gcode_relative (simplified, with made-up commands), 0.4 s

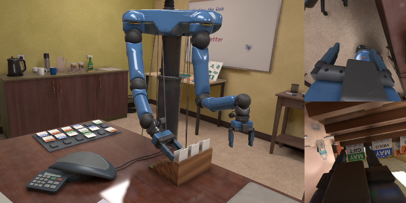R 669 210 117, 49 77 -41, -84 54 0, 60. L 384 490 88, 8 7 -99, 38 -93 -4, 94. Base. Camera 1621 357 598, -93 -26 -25, -28 96 3

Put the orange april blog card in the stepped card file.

T1 G91 G1 X-11.8 Y-25.7 Z9.4 A-1.1 B-2.3 C2.0 S60.2
